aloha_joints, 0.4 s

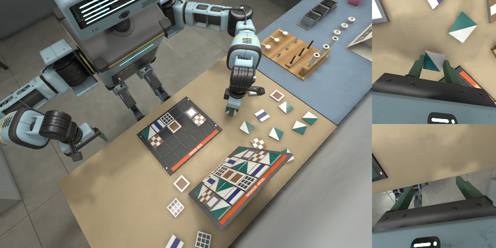R joints 138 86 -88 135 -78 101 -130, 349 -371 89, 0 0 -100, -1 -100 0, 105. L joints 128 33 -89 85 92 -93 83, 588 180 51, 1 0 -100, 50 -86 0, 47. Torso joints 304. Base. Camera 800 -210 774, -36 24 -90, 65 75 -7
[2.227, 0.570, -1.555, 1.491, 1.613, -1.623, 1.449, 0.43, 2.414, 1.502, -1.538, 2.348, -1.353, 1.758, -2.263, 0.95, 0.304, 0.000, 0.000, 0.000]

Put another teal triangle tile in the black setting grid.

[2.271, 0.549, -1.554, 1.762, 1.668, -1.625, 1.522, 0.38, 2.416, 1.502, -1.537, 2.348, -1.352, 1.760, -2.263, 0.95, 0.304, 0.000, 0.000, 0.000]
